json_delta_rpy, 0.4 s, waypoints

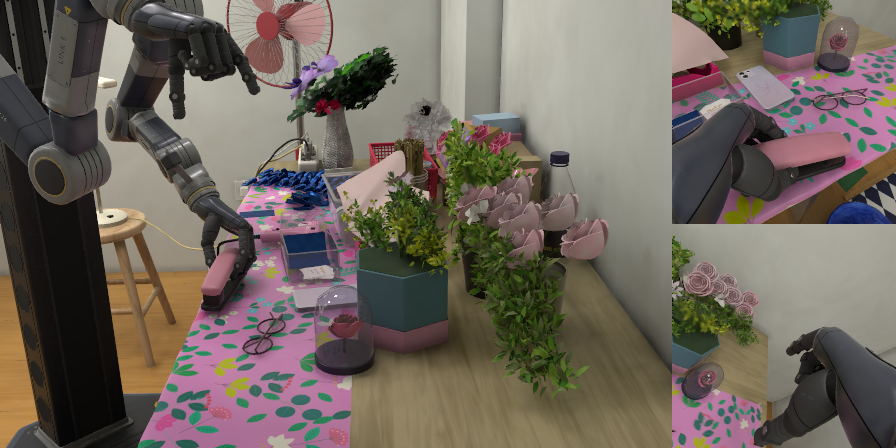R 544 -18 375, 34 2 -94, 80 52 30, 67, tips 15 -9 124, 15 102 125, 6 44 75, -10 40 67, -21 39 61. L 352 98 40, 35 -47 -81, -80 -60 0, 14, tips 16 -34 123, 20 -64 124, 4 -61 125, -12 -58 122, -28 -60 109. Camera 1382 -586 547, -69 64 -33, 69 73 -4

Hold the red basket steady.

{"right": {"position": {"x": -5.6, "y": 6.5, "z": -0.6}, "rotation": {"roll": -0.5, "pitch": -0.5, "yaw": 1.5}, "grip": 0.35, "thumb": {"thumb_x": 0.1, "thumb_y": 23.5, "thumb_z": 0.7}, "index": {"index_x": 0.0, "index_y": -22.6, "index_z": 0.6}, "middle": {"middle_x": 0.0, "middle_y": 0.0, "middle_z": -0.4}, "ring": {"ring_x": 0.0, "ring_y": 0.2, "ring_z": -0.9}, "little": {"little_x": 0.1, "little_y": 0.1, "little_z": -0.1}}, "left": {"position": {"x": -1.3, "y": 0.7, "z": 47.4}, "rotation": {"roll": -0.1, "pitch": -0.1, "yaw": 0.0}, "grip": 0.00, "thumb": {"thumb_x": 1.9, "thumb_y": -20.8, "thumb_z": -7.9}, "index": {"index_x": 0.2, "index_y": 15.2, "index_z": -4.0}, "middle": {"middle_x": 0.4, "middle_y": 11.1, "middle_z": -4.3}, "ring": {"ring_x": 0.0, "ring_y": 2.0, "ring_z": -1.0}, "little": {"little_x": 0.0, "little_y": 1.0, "little_z": 0.0}}}
